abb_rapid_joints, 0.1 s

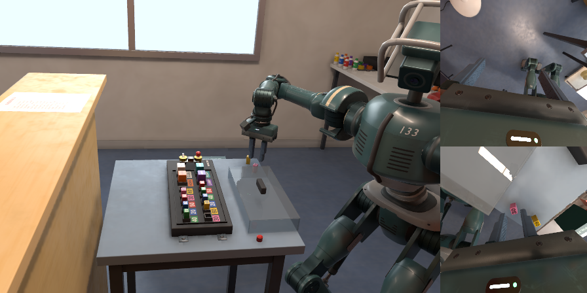R joints 76 90 -66 135 -83 96 18, 293 -341 63, 1 0 -100, 46 -89 0, 29. L joints -12 126 26 92 126 -99 17, 391 408 261, 0 0 -100, 0 -100 0, 110. Torso joints 254. Base. Camera 1067 557 620, -52 -75 -41, -84 54 6
T_ROB_R: MoveAbsJ [76.1,90.2,-66.4,135.2,-83.3,96.4,17.8], vmax, fine, tool0;
T_ROB_R: g_MoveTo 28.6;
T_ROB_L: MoveAbsJ [-11.5,125.6,26.4,91.5,125.6,-99.2,16.5], vmax, fine, tool0;
T_ROB_L: g_MoveTo 110.0;
Set_torso [254.3];
Set_base [0.0,0.0,0.0];

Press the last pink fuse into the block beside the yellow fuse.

T_ROB_R: MoveAbsJ [75.1,90.4,-67.1,135.3,-83.9,95.3,15.6], vmax, fine, tool0;
T_ROB_L: MoveAbsJ [-11.5,125.6,26.3,91.6,125.6,-99.2,16.5], vmax, fine, tool0;
Set_base [0.1,-0.1,0.0];
